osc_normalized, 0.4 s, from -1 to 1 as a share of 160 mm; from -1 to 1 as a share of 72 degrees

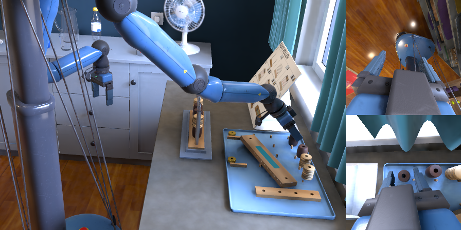R 744 -423 57, 55 -33 -77, -51 -86 0, 53. L 256 233 64, 0 0 -100, 10 -100 0, 94. Base. Camera -476 -1188 832, 55 69 -47, 80 -60 4

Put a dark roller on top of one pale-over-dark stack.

[0.018, -0.007, -0.060, -0.001, 0.001, -0.001, 0.71, 0.000, 0.000, 0.000, 0.000, 0.000, 0.000, -1.00, 0.000, 0.000, 0.000]
